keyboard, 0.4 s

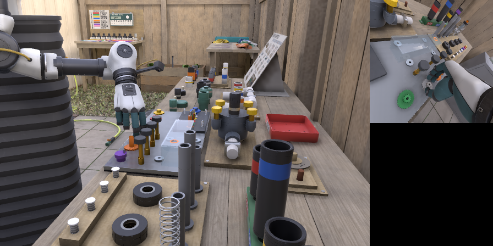R -129 294 750, 0 100 0, 31 0 -95, 21, tips 15 29 124, 24 65 125, 6 65 125, -10 40 66, -21 39 60. Base. Camera 326, 0 33 94, 100 0 0

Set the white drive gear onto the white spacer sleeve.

> x8 thumb 0 3 0 index 0 -4 0 middle 0 -3 0
